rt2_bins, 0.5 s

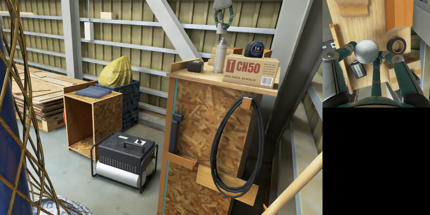R 793 -545 1253, 35 -22 -91, -58 -82 -2, 32, tips 0 -56 146, 7 5 146, -7 5 146. Camera -381 -831 1201, 83 44 -34, 49 -87 8

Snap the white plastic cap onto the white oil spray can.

0 94 111 105 132 130 127 223 128 128 128 128 128 128 128 128 128
